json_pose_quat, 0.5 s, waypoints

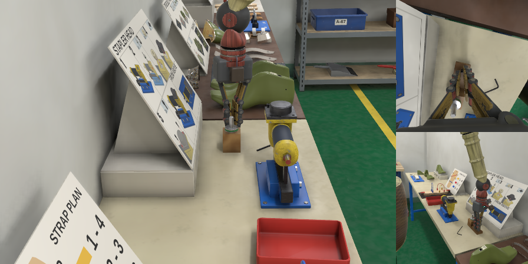R 603 -111 840, 1 0 -100, -96 -29 -1, 7. Base. Camera 583 1171 1355, 8 -92 -39, -100 -7 -3
{"arm": {"position": [0.603, -0.111, 0.840], "rotation": [0.004, -0.803, 0.596, -0.006], "gripper": 0.007}, "base": [0.000, 0.000, 0.000]}

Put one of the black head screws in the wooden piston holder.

{"arm": {"position": [0.603, -0.111, 0.835], "rotation": [0.004, -0.803, 0.596, -0.007], "gripper": 0.000}}
